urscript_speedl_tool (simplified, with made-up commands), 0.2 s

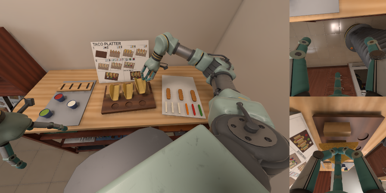R 6 419 499, -38 92 -6, -33 -19 -92, 1, tips 0 -7 146, 7 4 146, -9 6 147. L -399 385 109, 0 100 0, 88 0 48, 142, tips 0 82 147, 71 -41 147, -71 -41 147. Base. Head -29 50. Camera 554, 0 77 64, 100 0 0

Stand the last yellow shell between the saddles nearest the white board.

right: speedl(in_tool([0.003, -0.002, 0.009, 0.00, 0.00, 0.00]), a=5)
right: rq_move(255)
right: set_thumb([0.000, 0.000, 0.000])
right: set_index([0.000, 0.000, 0.000])
right: set_middle([0.000, 0.000, 0.000])
left: speedl(in_tool([0.000, 0.000, 0.000, 0.00, 0.00, 0.00]), a=5)
left: rq_move(0)
left: set_thumb([0.000, 0.000, 0.000])
left: set_index([0.000, 0.000, 0.000])
left: set_middle([0.000, 0.000, 0.000])
set_base([0.000, 0.000, 0.00])
set_head([0.00, 0.00])
